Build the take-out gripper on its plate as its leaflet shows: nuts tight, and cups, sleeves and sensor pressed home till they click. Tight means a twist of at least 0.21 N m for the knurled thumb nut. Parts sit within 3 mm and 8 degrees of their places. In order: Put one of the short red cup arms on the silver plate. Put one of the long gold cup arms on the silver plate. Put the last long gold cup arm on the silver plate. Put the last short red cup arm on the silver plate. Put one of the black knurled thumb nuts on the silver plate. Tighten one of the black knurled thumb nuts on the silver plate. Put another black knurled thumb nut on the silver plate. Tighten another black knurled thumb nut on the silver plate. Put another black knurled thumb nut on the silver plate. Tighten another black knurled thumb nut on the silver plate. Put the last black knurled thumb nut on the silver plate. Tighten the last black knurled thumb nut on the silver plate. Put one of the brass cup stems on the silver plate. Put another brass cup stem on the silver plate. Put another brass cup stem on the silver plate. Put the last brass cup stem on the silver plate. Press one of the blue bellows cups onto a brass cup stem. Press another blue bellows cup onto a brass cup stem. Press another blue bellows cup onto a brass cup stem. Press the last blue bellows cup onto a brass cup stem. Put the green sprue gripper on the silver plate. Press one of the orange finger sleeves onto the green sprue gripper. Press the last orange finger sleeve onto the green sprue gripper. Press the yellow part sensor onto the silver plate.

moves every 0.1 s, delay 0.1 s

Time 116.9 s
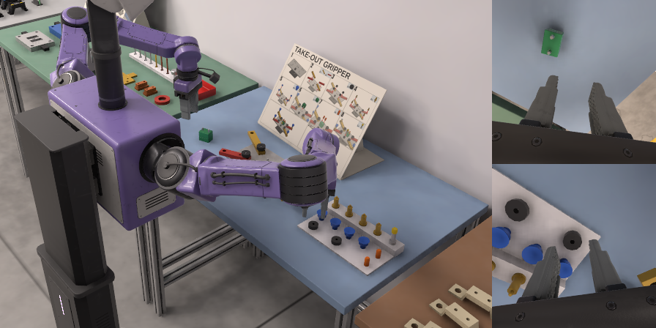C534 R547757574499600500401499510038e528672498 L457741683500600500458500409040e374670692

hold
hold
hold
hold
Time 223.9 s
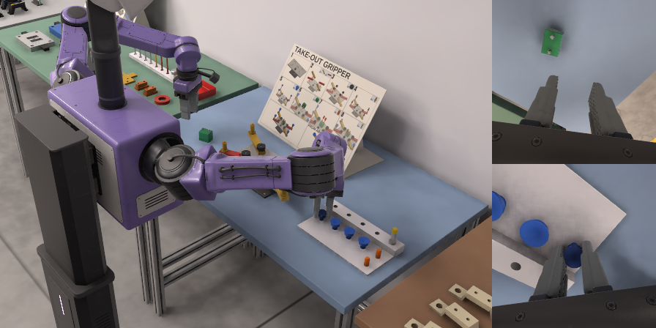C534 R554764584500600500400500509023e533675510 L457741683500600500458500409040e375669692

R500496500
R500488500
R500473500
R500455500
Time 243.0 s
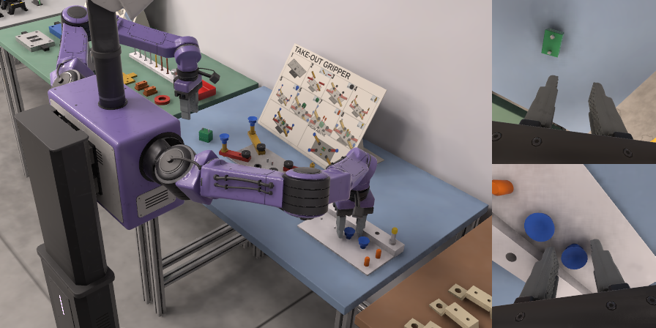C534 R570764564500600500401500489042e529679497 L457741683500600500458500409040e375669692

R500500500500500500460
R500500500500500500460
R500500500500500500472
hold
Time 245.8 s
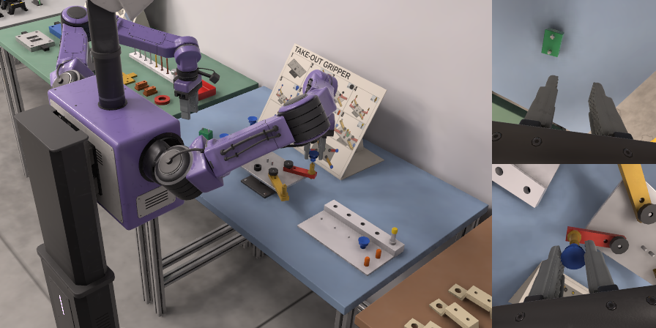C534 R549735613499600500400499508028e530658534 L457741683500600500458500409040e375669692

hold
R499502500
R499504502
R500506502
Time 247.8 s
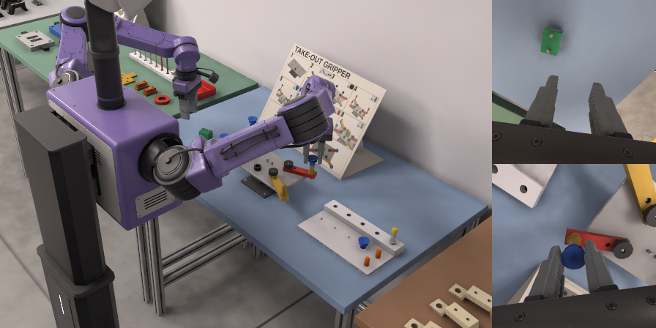C534 R548739614500600500400500508028e530659535 L456741683500600500458500409040e375669692

hold
R500501500500500500500
hold
R500501500499500501514
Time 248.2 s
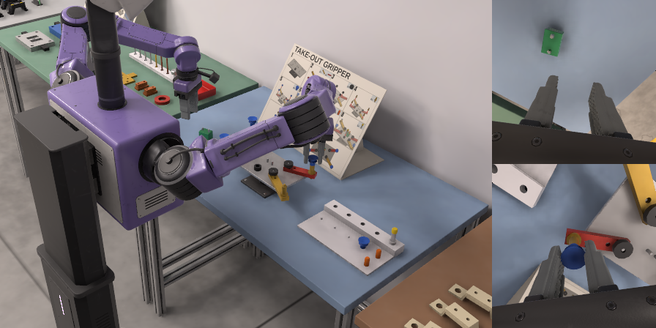C534 R549739614500600500400500508028e530659535 L457741683501600500458500409040e375669692

hold
hold
hold
R499498499
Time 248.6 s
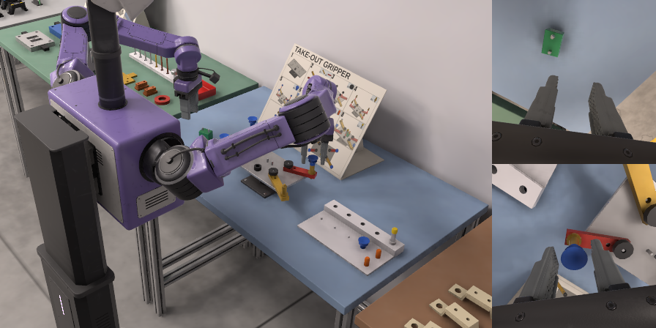C534 R549739614499600500400499508042e530659536 L457741683500600500458500409040e375669692

R499491499
R502484496
R509480484500502500500
R517483468500503500500
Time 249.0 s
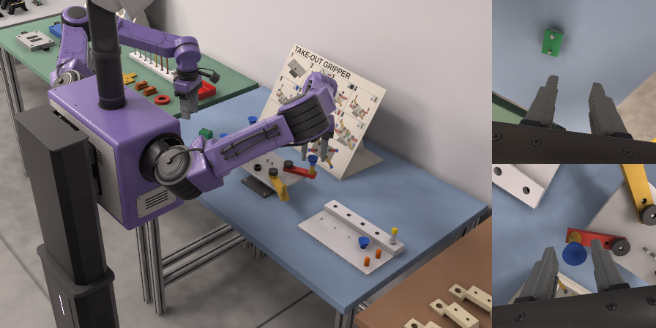C534 R549734612500600500400500509042e530657533 L457741683500600500458500409040e375669692

R525495454500505500500e503506457
R529509445500505500500
R530520442500506500500
R530522442500506500500
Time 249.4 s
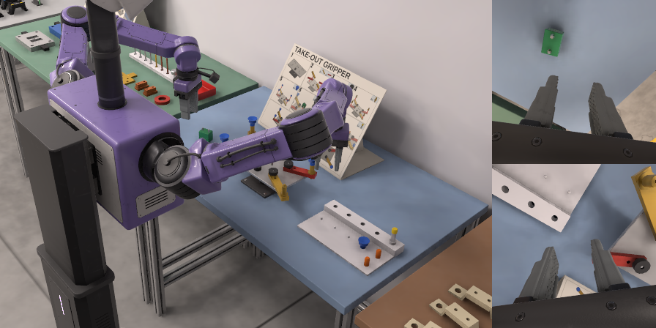C534 R559735593500600500401500515042e530661516 L457741683500600500458500409040e375669692

R530523443499506500500e498524457
R530522443499505500500
R530523442499505500500
R530525443499505500500
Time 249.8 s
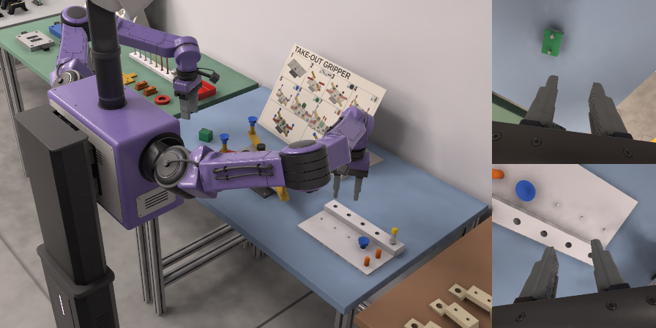C534 R570744571500600500402499522042e528670500 L457741683501600500458500409040e375669692

R526529450500505500500
R521532460500504499500
R513526476499503499500
R506517489
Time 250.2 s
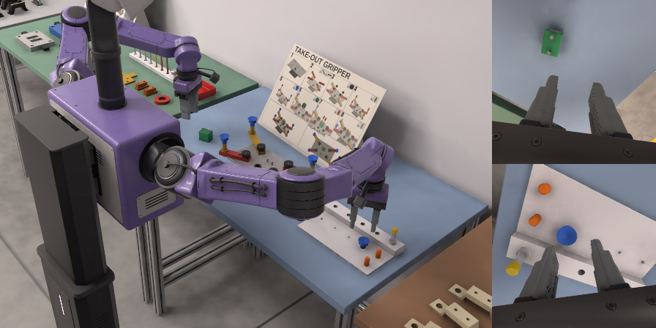C534 R577755555500600500404500527042e526677493 L457741683500600500458500409040e375669692

R501507498
hold
hold
R500500500
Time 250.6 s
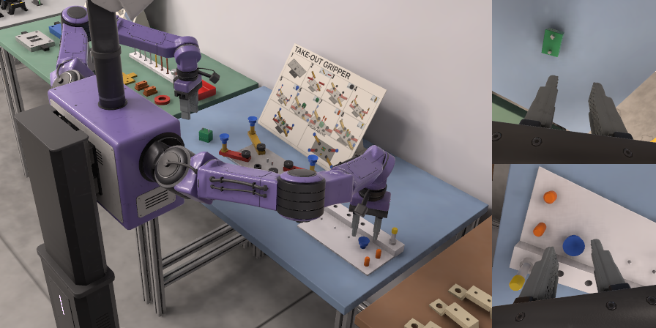C534 R578756555500600500404500528042e526678493 L457741683500600500458500409040e375669692

hold
R500502500
R500509500
R500516500
R501520500e503505504
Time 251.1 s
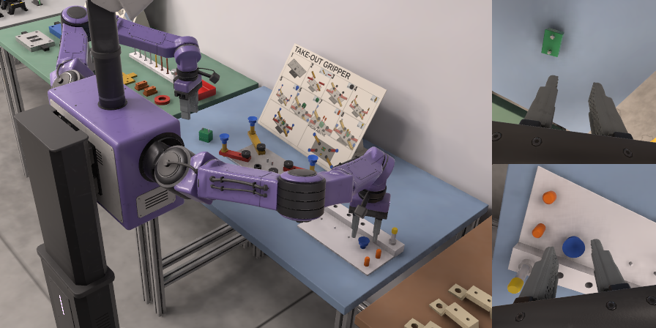C534 R578759555500600500404500528042e527678494 L457741683500600500458500409040e375669692

R501517500
R500511500
hold
hold
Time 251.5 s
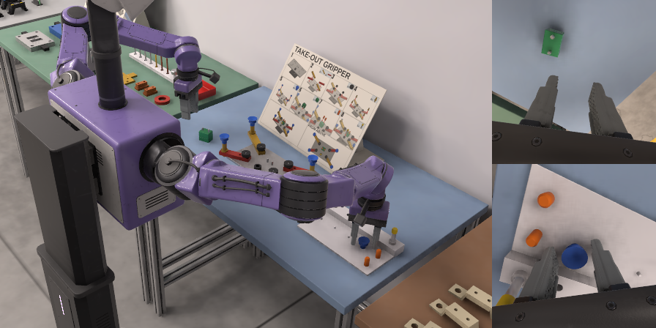C534 R578764555500600500404500528042e528679495 L457741683500600500458500409040e375669692

hold
hold
R500500500500500500460
R500500500500500500460
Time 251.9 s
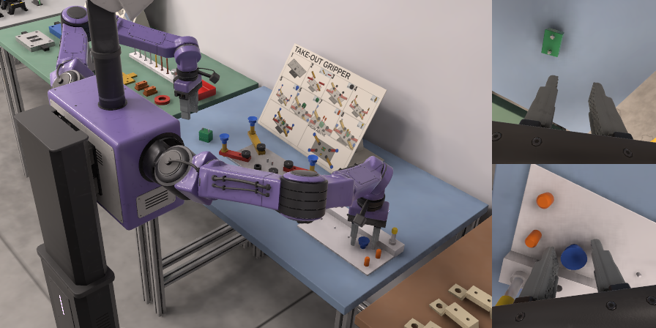C534 R578764555500600500404500528028e528679495 L457741683500600500458500409040e375669692

R500499500500500500472
hold
hold
R500500500
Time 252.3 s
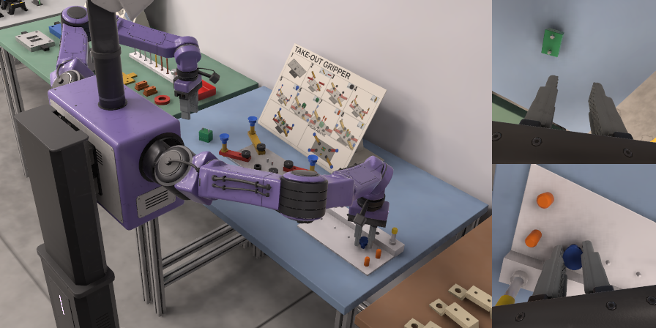C534 R578764555500600500404500528024e528679495 L457741683500600500458500409040e375669692

R500499500
R500495500
R500490500
R499489500
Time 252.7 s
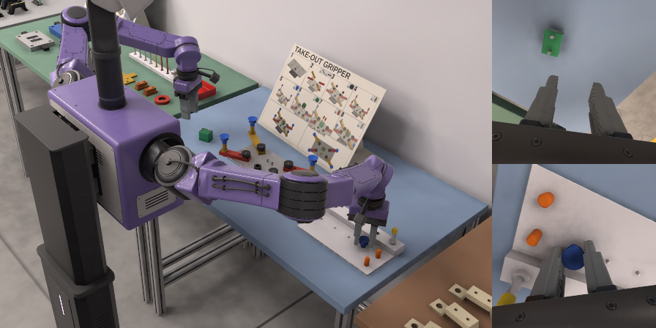C534 R578762555500600500404500528027e527679494 L457741683500600500458500409040e375669692

R495486503
R482477511500502500500
R468467520500504500500
R454464527500505501500
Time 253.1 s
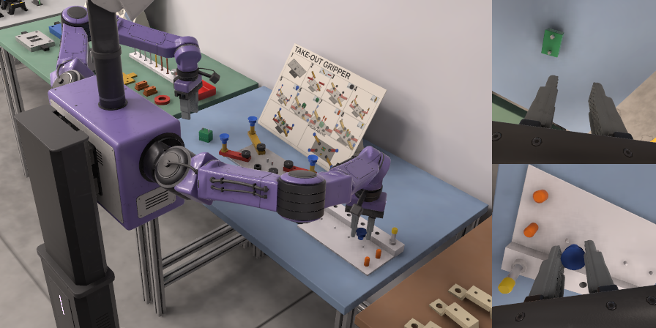C534 R572754558501600500405501530028e526677492 L457741683500600500458500409040e375669692

R446466531500505501500e497489499
R443468533500506501500e499485505
R443470534500506501500e500479510
R443470534500506501500e501474517
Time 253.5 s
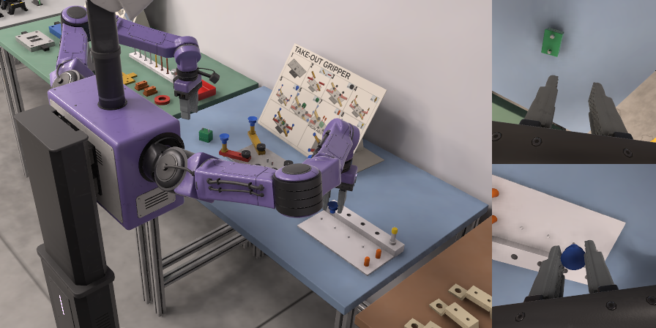C534 R553742571501600500407501537028e525672493 L457741683500600500458500409040e375669692

R443471534500506501500
R445474533500506501500
R450481529500506501500
R463494521
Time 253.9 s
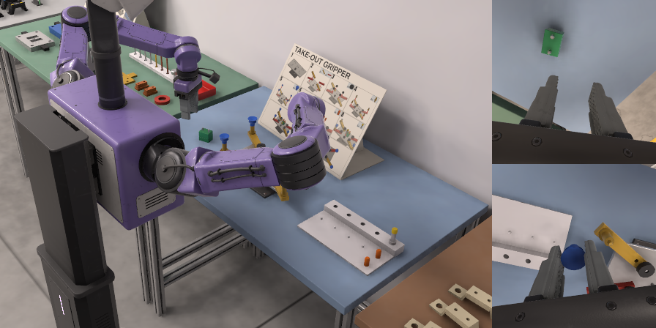C534 R533733583501600499410501544028e525660502 L457741683500600500458500409040e375669692

R477505513501502501500
R490509506501501501500
R497507502
hold
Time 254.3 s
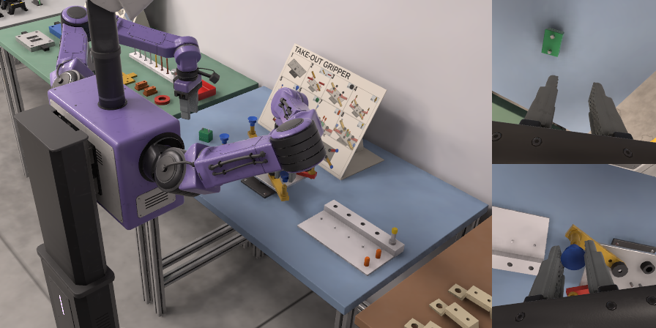C534 R527735587500600500411500546028e525657506 L457741683500600500458500409040e375669692

R499501500
hold
hold
hold
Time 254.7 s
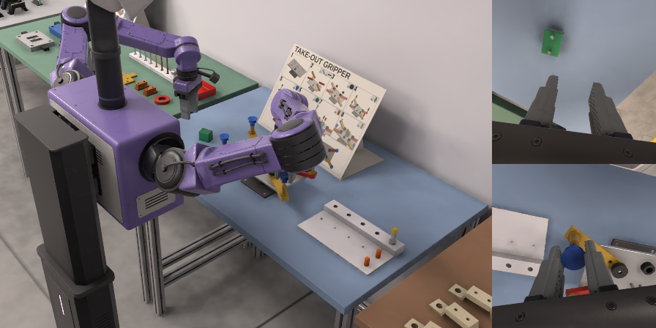C534 R527735587500600500411500546028e525657506 L457741683500600500458500409040e375669692

R500501500
R500503501
R500504501
R500505501
R500505500
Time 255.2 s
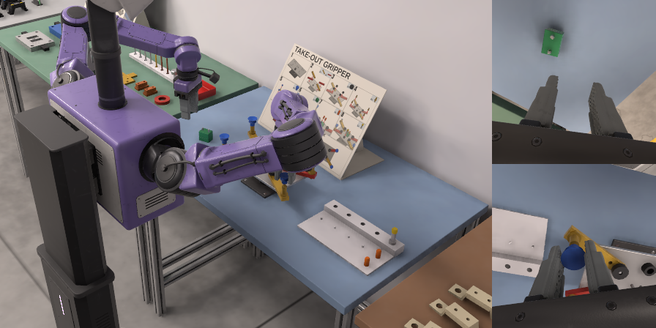C534 R527736587500600500411500546028e525657507 L457741683500600500458500409040e375669692

R500506500e503505501
R500506500
R500505500
R500504500
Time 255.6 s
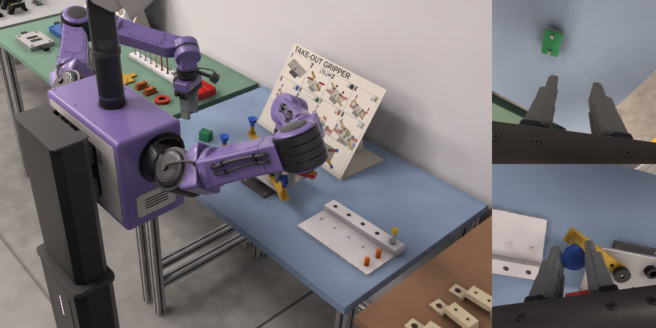C534 R527738587500600500411500546028e526659507 L457741683500600500458500409040e375669692

R500504500
R500505500
R500506500
R500508500
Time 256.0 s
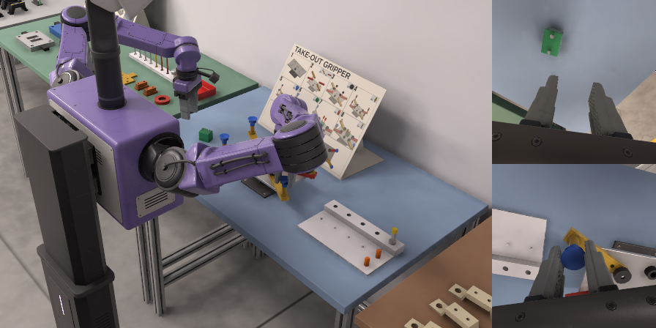C534 R527739587500600500411500546028e526659507 L456741683501600500458501409040e375669692

R500509500
R500510500
R501501500500500500500
hold
hold
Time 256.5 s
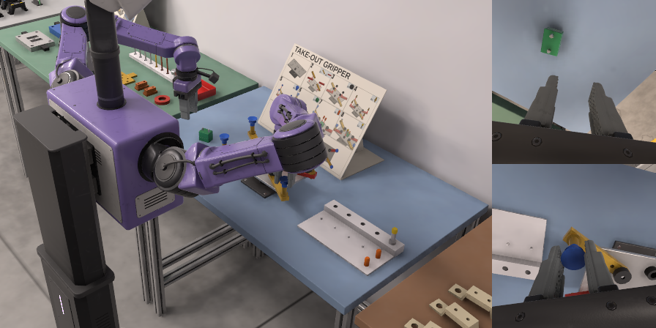C534 R527739587501600500411500546028e526659507 L456741683501600500458500409040e375669692

hold
R500501500500500500500
hold
R500501500500500501514 L501500500500500500512
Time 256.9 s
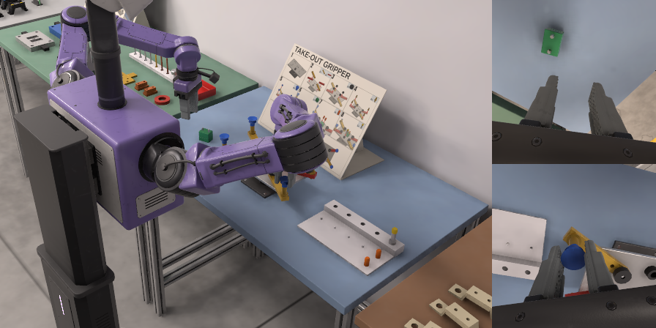C534 R527739587500600500411500546028e526658507 L456741683501600500458500409040e375669692

R500501499
L500500500
hold
R499498500
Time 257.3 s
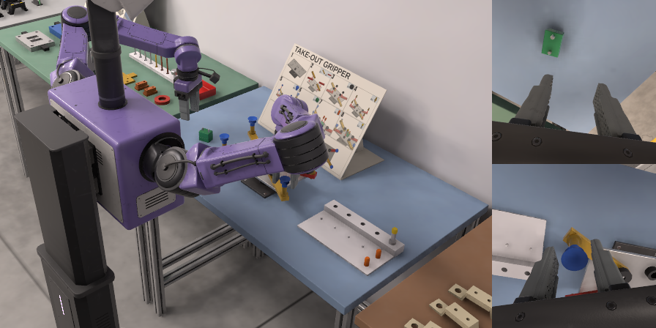C534 R527739587499600500411499546042e526659507 L457741683501600500458500409052e375669692

R499492500 L501497501500504500500
R501485499 L502494501500511500500
R512480489 L506495503500523500500
R525480476 L508499504500535500500
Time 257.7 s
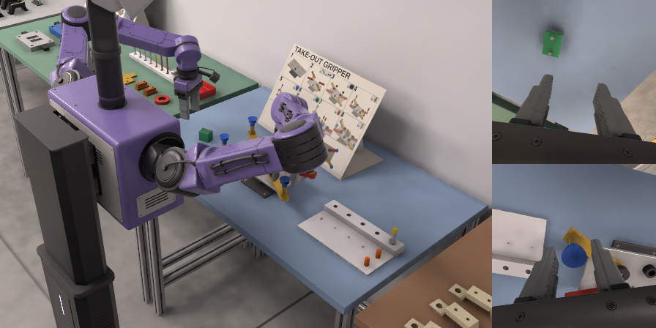C534 R527735587500600500411499546042e525658505 L457740684501600500450500413052e375668692

R538488463e493525460 L511504506500544500500
R546498456499500500500e494536459 L513507506500548500500
R549506453e494545461 L513510507500550500500
R549510453e493550466 L513512507500551500500
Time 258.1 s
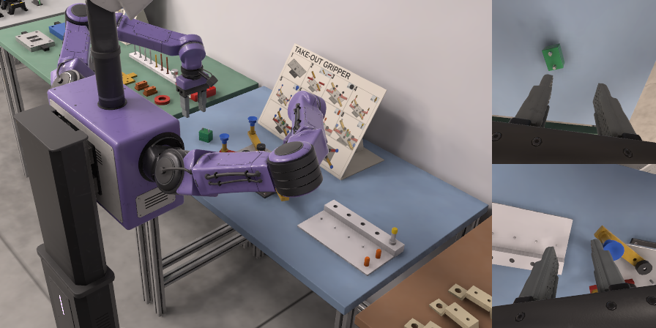C534 R541732573499600501411499546042e522670490 L461741686500600500411500453052e380667692

R544516457e492549472 L512514507500551500500
R538522462e492538481 L512516507500551500500
R525522475 L512519507500548499500
R512517488 L511522506500544499500
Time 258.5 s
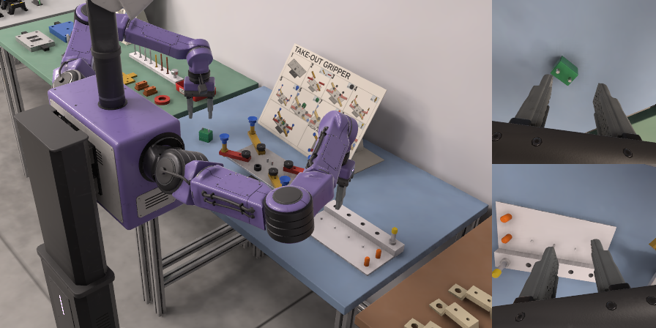C534 R556738557499600501411499546042e519685482 L466747688500600499402500518052e387668693

R503509497 L507520505500530500500
L502515503501515500500
L500509501
hold
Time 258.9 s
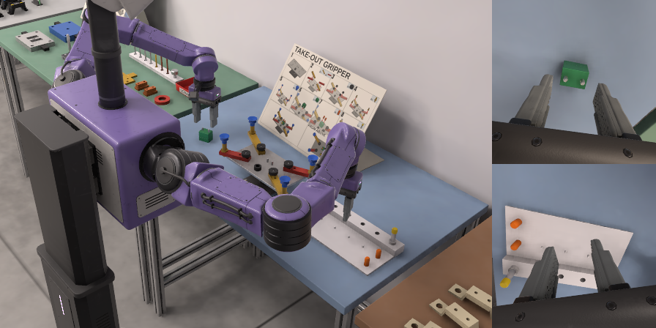C534 R558741556499600500411500546042e519686481 L469754690500600500413500550052e390669693

L500500499500500500500
hold
hold
R500500500 L500511500
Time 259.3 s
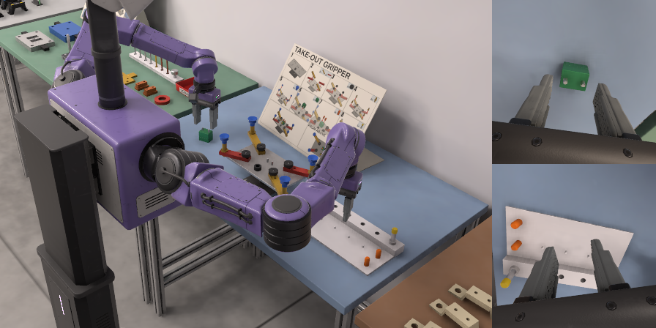C534 R558741556500600500411500546042e519686481 L469754690500600500414500550052e390669693

L500522500
L500529500
L500525501
L500516501
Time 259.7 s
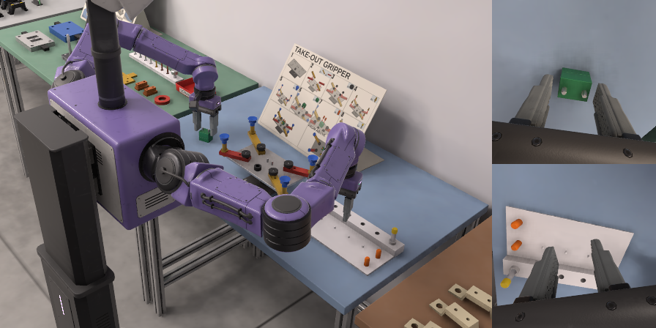C534 R558741556500600500411500546042e519686481 L469763690500600500414500550052e392673694

hold
hold
hold
L500500500500500499460
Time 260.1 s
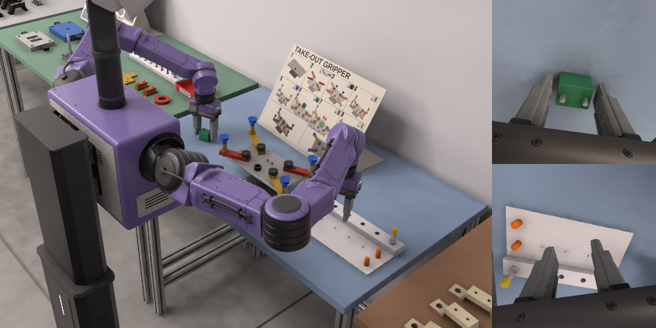C534 R558741556500600500411500546042e519686481 L469764690500600500414500550052e393674694

L500500500500500500460
L500500500500500500460
L500500500500500500490
L500500500500500500490
L500500500500500500490
L500498500
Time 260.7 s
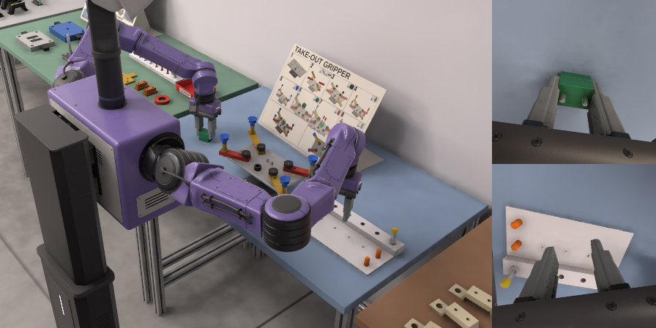C534 R558741556500600500411500546042e519686481 L469764690500600500413500550037e393674694

L500494500
L500491500
L500489499
L506483492500501500500
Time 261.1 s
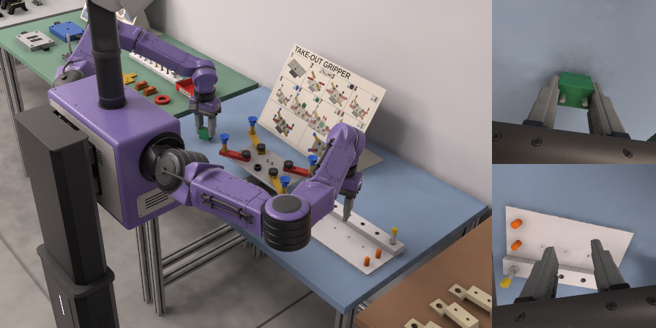C534 R558741556500600500411500546042e519686481 L469762690500600500414500550037e392673694

L517473481500503500500
L528467469500505500500
L537469458500507500500
L541474453500508500500
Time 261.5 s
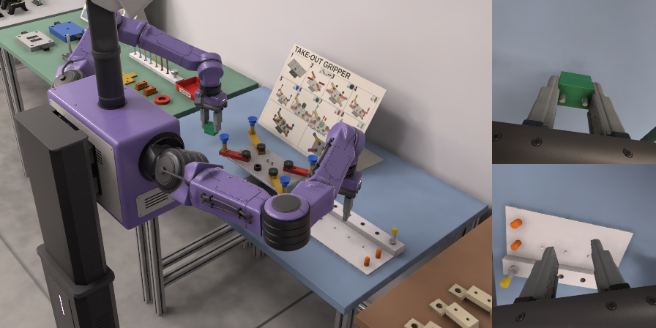C534 R558741556500600500411500546042e519686481 L477751680500600500416500555037e399667691

L543477451500509500500
L543478451500509500500
L543478450499509500500
L543478450499508499500
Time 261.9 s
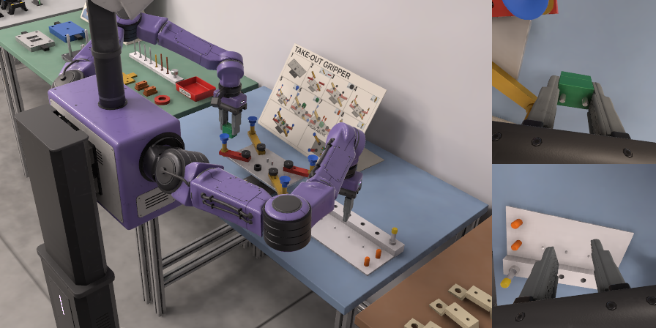C534 R558741556500600500411500546042e519686481 L493743661499600500423499564037e416664683

L543478450500508499500
L544478450500508499500
L544480450500509499500
L540490454499508499500
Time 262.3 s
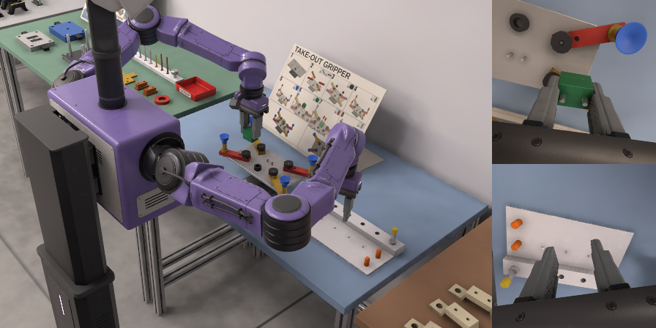C534 R558741556500600500411500546042e519686481 L509735642500600500431500572037e432662671

L535507461500507499500
L525519473500505499500
L513524486
L505519496
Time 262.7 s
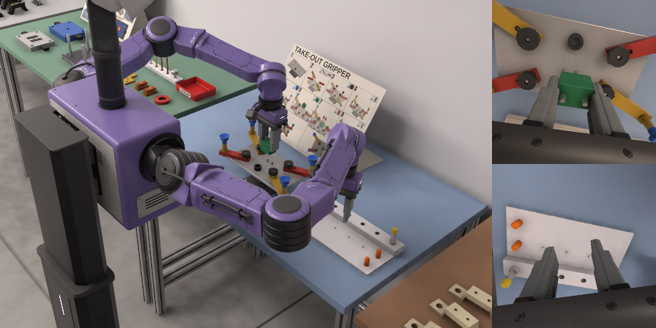C534 R558741556500600500411500546042e519686481 L519739629500600500436500577037e443667661

L501512501
L499506501
hold
hold
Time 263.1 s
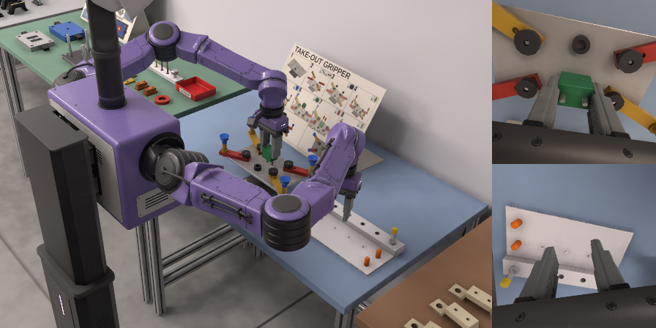C534 R558741556500600500411500546042e519686481 L519743629500600500436500577037e443669661

hold
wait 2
L500501500
L501503500
L500505500
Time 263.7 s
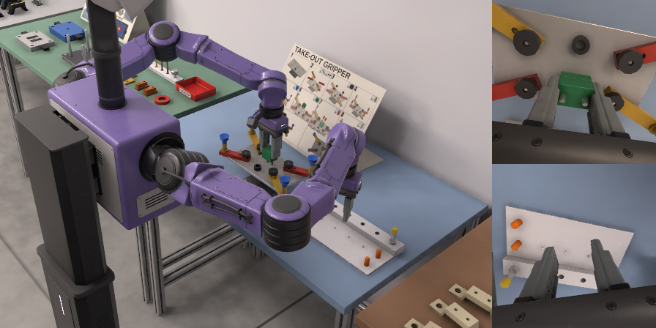C534 R558741556500600500411500546042e519686481 L519743630500600500436500577037e443669661

L500506500
L499506500
L500506500
L500506500
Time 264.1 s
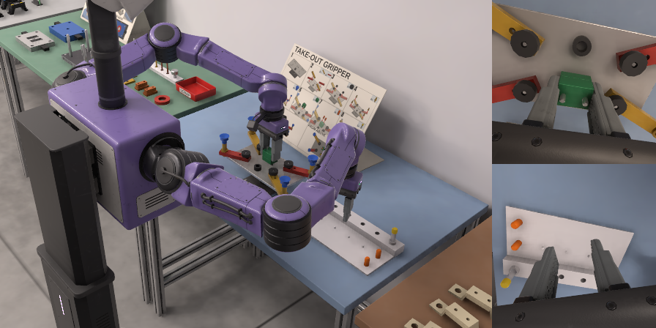C534 R558741556500600500411500546042e519686481 L519745629500600500436500577037e444670661

L500506500
L500505500
hold
hold
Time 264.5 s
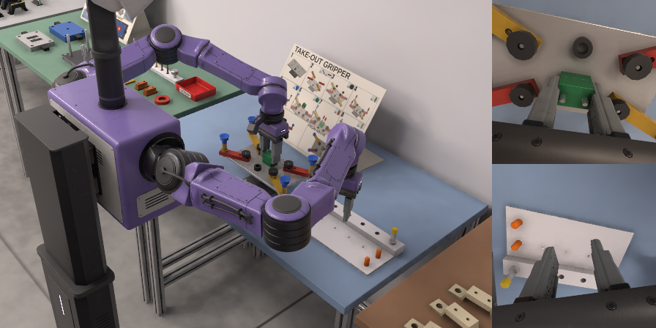C534 R558741556500600500411500546042e519686481 L519747629500600500436500577037e444671661

R500500500500500500484 L499501500500500500515
hold
hold
L500500501
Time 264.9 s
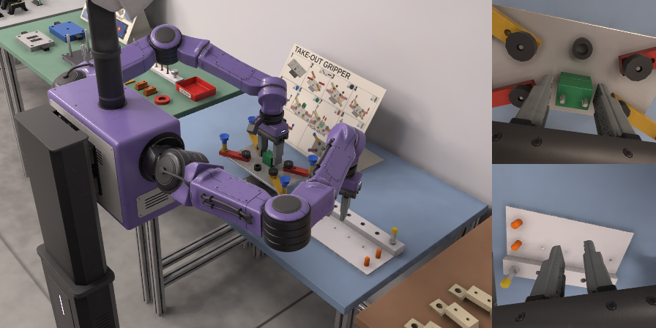C534 R558741556500600500411500546026e519686481 L519748629500600500436500577052e444671661

R500499500 L500498500
R504496496 L500487500
R511494490 L500473501
R525503478 L495463507500497500500
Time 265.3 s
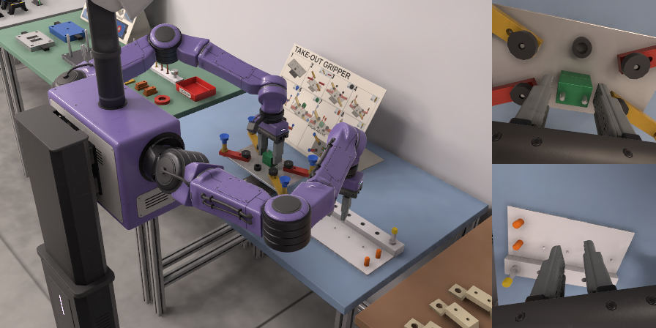C534 R560740554500600500411500546026e519687481 L519743630500600500436500577052e443669661

R538518466 L487462514500492500500
R543534461 L474471529500483500500
R541543464 L463483543500475500500
R527538476 L455493554500470501500
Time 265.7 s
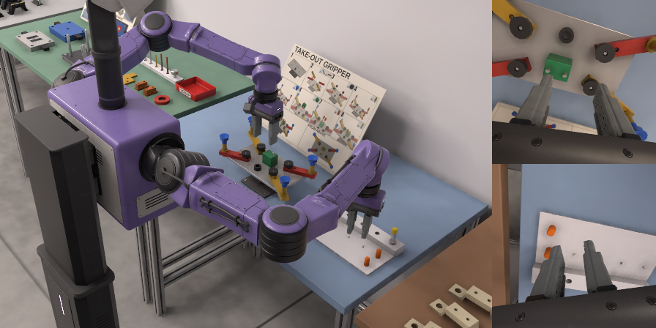C534 R574750541499600500411499546026e517691479 L511732639501600500423501563052e434662669

R514526489 L452497557499468501500
R504512497 L452499557499468501500
L452500556500468501500
L452501555500468501500
